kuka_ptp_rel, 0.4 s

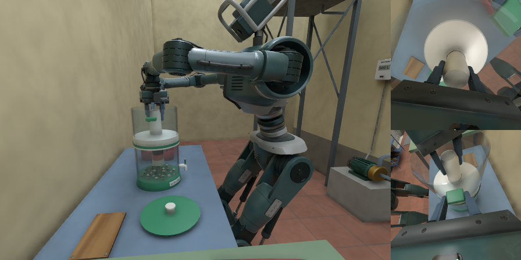R joints 84 67 -88 102 132 -60 -67, 453 -190 315, 3 77 -64, 100 -4 -1, 40. L joints 96 1 -93 76 96 -88 7, 457 -68 299, 0 0 -100, -92 -38 0, 51. Torso joints 368. Base. Camera 384 774 441, -12 -96 -23, -99 13 -2

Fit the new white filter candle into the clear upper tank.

R: GRIP(29.9)
L: PTP_REL {A1 -0.79, A2 -0.43, A3 1.00, A4 -0.39, A5 -1.17, A6 -1.22, A7 -46.75}
L: GRIP(41.7)
